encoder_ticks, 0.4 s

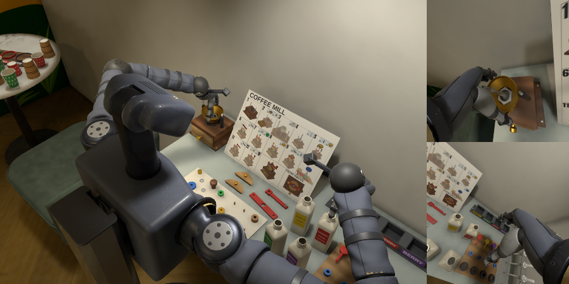R joints 105 85 -87 131 -104 77 -133, 441 -329 1140, 0 0 -100, 100 0 0, 96, tips 15 -12 123, 21 106 124, 4 106 125, -13 107 122, -28 104 102. L joints 95 52 -117 85 58 -53 81, 640 374 941, -1 -4 -100, -87 -49 3, 96, tips 15 15 121, 21 -109 123, 4 -109 124, -13 -110 120, -28 -107 100. Torso joints 749. Base. Camera -221 -497 1939, 51 51 -70, 70 -71 -1
3246,3015,1055,3535,865,2924,538,96,15,-12,123,21,106,124,4,106,125,-13,107,122,-28,104,102,3128,2638,711,3011,2703,1448,2967,96,15,15,121,21,-109,123,4,-109,124,-13,-110,120,-28,-107,100,749,0,0,2048

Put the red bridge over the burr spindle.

3248,3014,1056,3534,868,2927,538,96,15,-12,123,21,106,124,4,106,125,-13,107,122,-28,104,102,3180,2646,698,3027,2740,1425,2942,96,15,15,122,21,-109,123,4,-109,124,-13,-110,120,-28,-107,100,747,0,0,2048
